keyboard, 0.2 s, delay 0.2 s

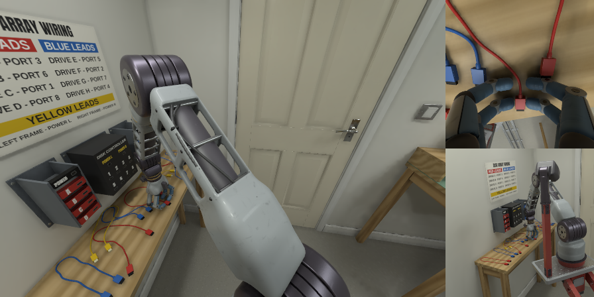R -276 595 505, 7 100 -2, 36 0 93, 18, tips 19 -17 130, 18 17 130, -18 17 131, -18 -17 131. Base. Camera 1414, 0 51 86, 100 0 0

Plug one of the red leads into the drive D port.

> x12 thumb 0 2 0 index 0 -3 0 middle 0 3 0 ring 0 -3 0
